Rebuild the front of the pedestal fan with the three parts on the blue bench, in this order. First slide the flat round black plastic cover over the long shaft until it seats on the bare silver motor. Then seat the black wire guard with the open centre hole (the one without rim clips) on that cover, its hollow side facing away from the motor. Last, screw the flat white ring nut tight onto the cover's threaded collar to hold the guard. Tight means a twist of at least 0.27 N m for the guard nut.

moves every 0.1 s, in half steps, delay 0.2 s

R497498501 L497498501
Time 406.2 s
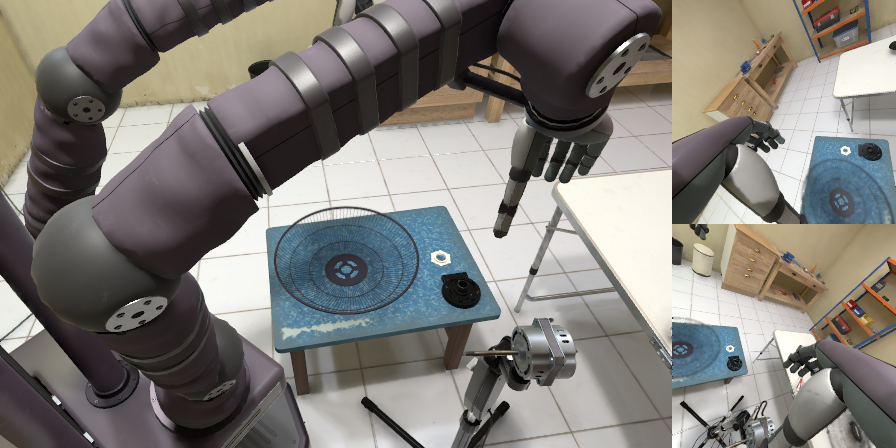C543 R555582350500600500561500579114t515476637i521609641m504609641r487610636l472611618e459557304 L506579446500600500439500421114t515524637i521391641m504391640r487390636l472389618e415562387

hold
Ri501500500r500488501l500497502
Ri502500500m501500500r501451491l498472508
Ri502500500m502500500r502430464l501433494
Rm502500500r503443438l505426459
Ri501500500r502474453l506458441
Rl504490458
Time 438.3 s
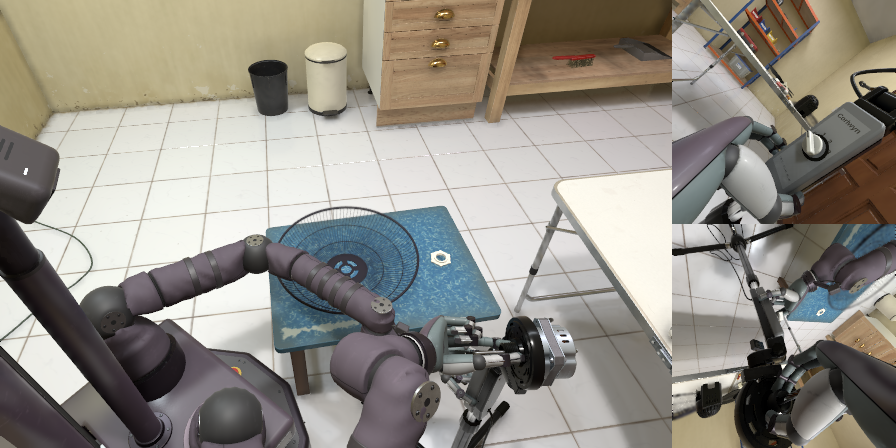C543 R563650338600500502499571571023t516520639i524557640m506558640r490536557l477535552e478674252 L570713353546500411411500454047t515486639i524424640m506424640r491463558l477464552e447702440

R495496493500482500500t500514497i499494498m500492496
R495498488501476498500 Li498517496m500517495
R497498485501472498500
R497498485500472500500
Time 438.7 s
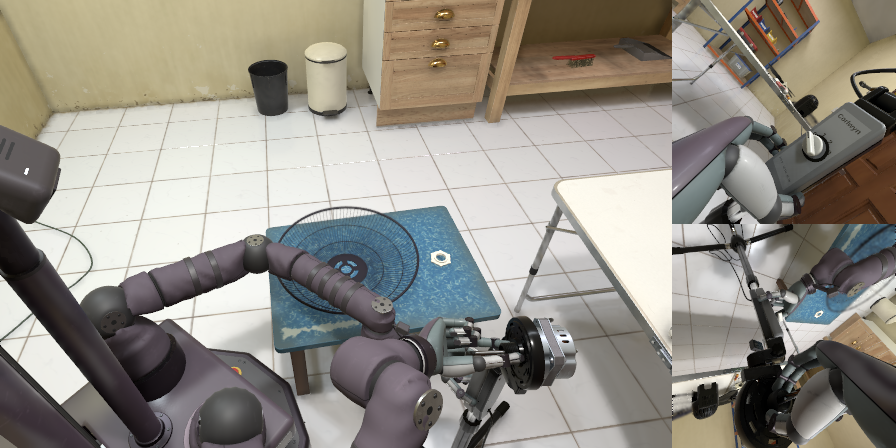C543 R563649338600500506496571570023t516521640i524557640m507559641r490536557l477535552e479676251 L570713353546500411411500454047t515487639i524425640m506425640r491463558l477464552e447702440

R498498487500474500500
R496498491
R497498494
Re504510500
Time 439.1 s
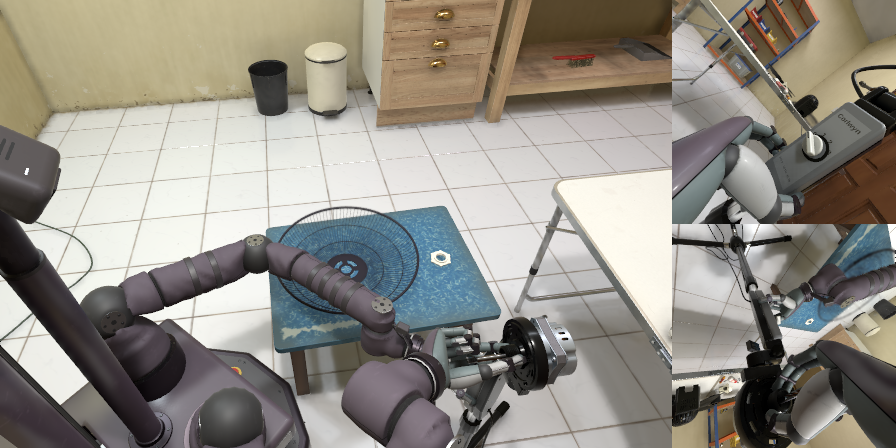C543 R563649337598500521485571569023t516521639i524558640m507560641r490536557l477535552e481686250 L570713353546500411411500454047t515486639i523425640m506425640r491463558l477464552e447702441

Rt500512498m499490496
hold
Rt500511498m499491496 Lt503467492i499516497m499515496
Rt500505499i499497499m500496498 Lt501484498i499507499m500507499
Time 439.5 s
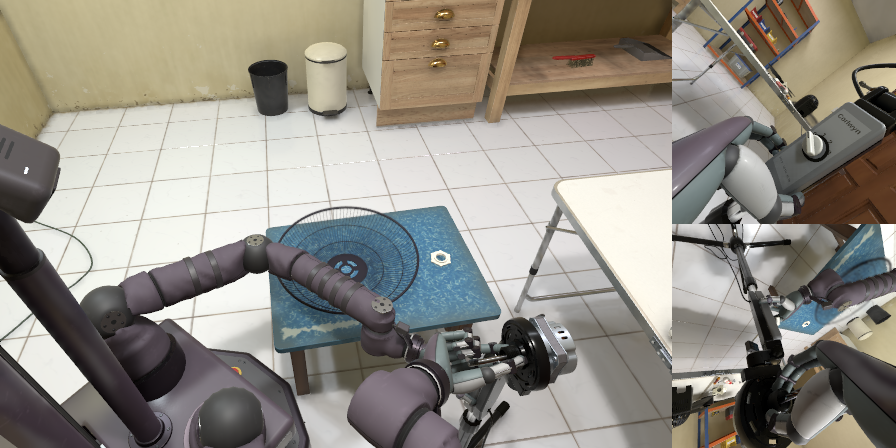C543 R563649336597500524483571569023t516521639i524558640m507560641r490536557l477535552e482688250 L570713353546500411411500454047t515486639i523425640m506425640r491463558l477464552e447702440

Rt500499500i500501500m501500500 L500498500t500501500i500499500m500499500
Rt500498500i500503500m501503500 Lt500502500i500497500m500498500
Rt500496500i500504500m500504500 Lt500504500i500495500m500495500
Rt500488500i500515500m500514499r500498504l501498503 Lt500508500i500494500m500494500r500502504l500502503
Rt500477500i500524500m500524499r501497507l501497506 Li500498500m500497500r500502506l501503506
Rt500481500i500523500m500521499r501496508l501497507 Lt500503500i500502500m500502500r500502506l501503507
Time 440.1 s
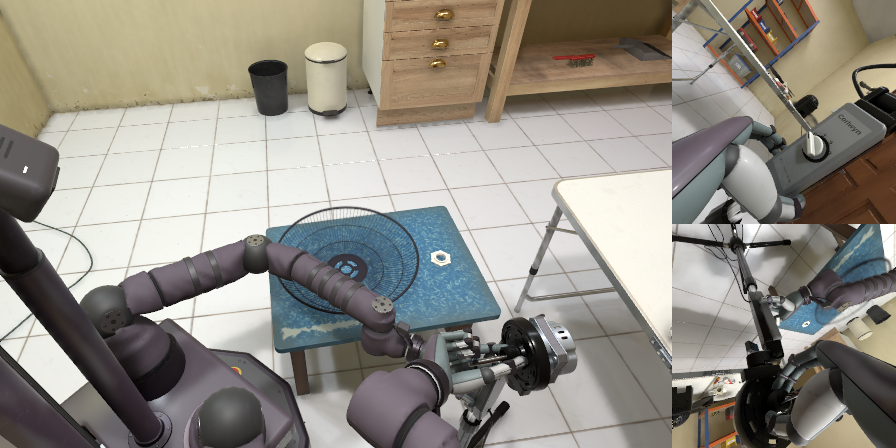C543 R563649336597500524483571569028t515518640i524561640m507563641r490536557l477535552e482688250 L571713353546500411411500454053t515490640i524422641m506422640r491463558l477464552e447702440

Rt500490500r500499507l500499506 Lt500499500r500501506l501502507
Rr500499505l500500505 Lr500502506
Rr500500503l500500503
R486498497r500500502 L493498512r500501503l500500501
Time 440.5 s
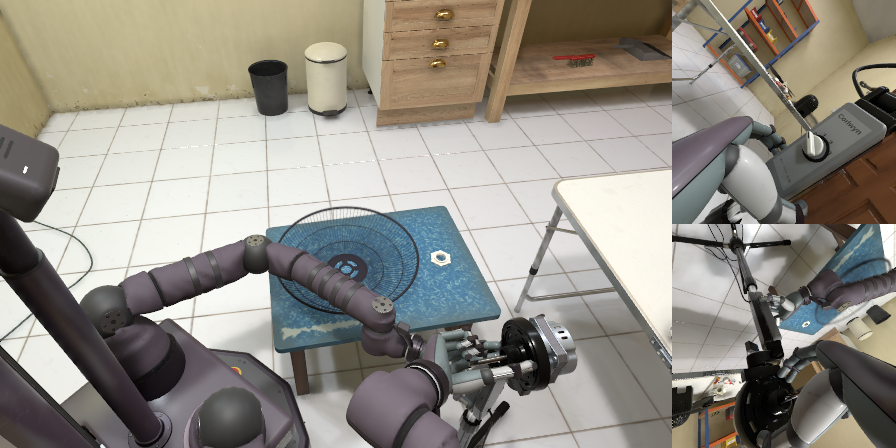C543 R563649336597500524483571569075t515497640i524587641m507587640r491532566l478532559e482688250 L571713353546500411411500454060t515496640i524421641m506421641r491466565l478468560e447702440

R471498495 L486498529
R446496490 L475498553
R425494487e464516487 L464500567
R406494484497500501500 L454496586498506503500
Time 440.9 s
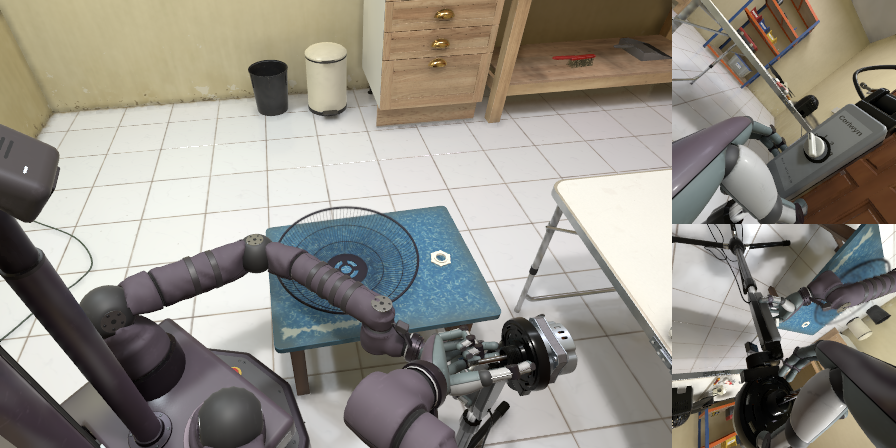C543 R562649336597500524483571569076t515496640i524588641m507588640r491532570l478532562e481689250 L570713355546500411411500454058t515495640i523421641m506422641r491468570l478468562e446702442

R396496485496502500500 L443488601496516511500
R388496487489504499500 L437482616495524520500
R381496491483508497500 L431480622495526529500
R379496491479512497500e430466490 L429482623496524536500
